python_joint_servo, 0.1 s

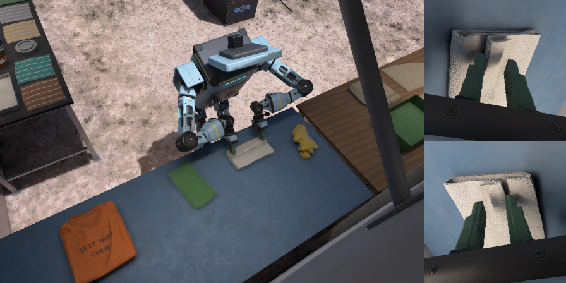R joints 95 35 -110 135 25 -94 21, 390 -132 842, 58 -5 -81, -81 5 -58, 24. L joints 100 29 -114 132 27 -87 20, 400 91 844, 59 -4 -81, 81 -5 59, 24. Torso joints 442. Base. Camera 1058 -807 2323, -45 34 -83, 53 85 6
right.servo_j([1.653, 0.603, -1.920, 2.352, 0.432, -1.635, 0.375])
right.gripper.move(0.024)
left.servo_j([1.744, 0.500, -1.983, 2.297, 0.465, -1.527, 0.353])
left.gripper.move(0.024)
torso.move(0.442)
base.move(0.000, 0.000, 0.000)

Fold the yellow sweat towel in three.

right.servo_j([1.652, 0.598, -1.905, 2.401, 0.511, -1.658, 0.397])
left.servo_j([1.742, 0.502, -1.959, 2.347, 0.548, -1.554, 0.356])
torso.move(0.443)
